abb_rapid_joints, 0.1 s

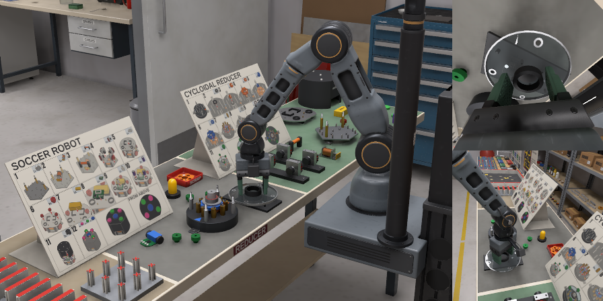R joints -15 19 127 0 34 71, 399 91 38, -1 0 -100, -82 -57 1, 60. Torso joints 490. Base. Camera -544 1677 899, 51 -78 -37, -84 -54 -2
MoveAbsJ [-15.1,19.3,127.3,-0.2,33.9,70.6], vmax, fine, tool0;
g_MoveTo 60.2;
Set_torso [489.9];
Set_base [0.0,0.0,0.0];

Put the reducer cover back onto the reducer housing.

g_MoveTo 42.2;
